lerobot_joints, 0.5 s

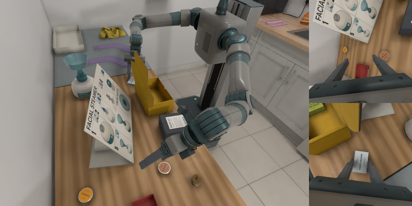R joints 82 24 -85 101 -105 74 21, 632 14 17, 19 29 -94, 83 -55 0, 51. L joints 68 58 -20 53 68 -93 -93, 712 696 171, 53 -20 -82, -83 -31 -46, 96. Torso joints 588. Base. Camera 825 978 742, -25 -68 -69, -95 32 3
{"right_j1.pos": 81.6, "right_j2.pos": 23.7, "right_j3.pos": -84.7, "right_j4.pos": 101.3, "right_j5.pos": -104.6, "right_j6.pos": 74.4, "right_j7.pos": 21.4, "right_grip.pos": 40, "left_j1.pos": 68.2, "left_j2.pos": 57.7, "left_j3.pos": -19.9, "left_j4.pos": 52.8, "left_j5.pos": 68.4, "left_j6.pos": -92.9, "left_j7.pos": -93.1, "left_grip.pos": 75, "t1.pos": 587.8, "forward.pos": 0.0, "left.pos": 0.0, "turn_left.pos": 0.0}

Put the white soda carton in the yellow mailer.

{"right_j1.pos": 87.5, "right_j2.pos": 25.8, "right_j3.pos": -82.0, "right_j4.pos": 105.1, "right_j5.pos": -98.0, "right_j6.pos": 78.5, "right_j7.pos": 22.0, "right_grip.pos": 33, "left_j1.pos": 68.6, "left_j2.pos": 57.8, "left_j3.pos": -19.9, "left_j4.pos": 52.8, "left_j5.pos": 68.3, "left_j6.pos": -93.2, "left_j7.pos": -93.0, "left_grip.pos": 75, "t1.pos": 584.7, "forward.pos": 0.0, "left.pos": 0.0, "turn_left.pos": 0.0}
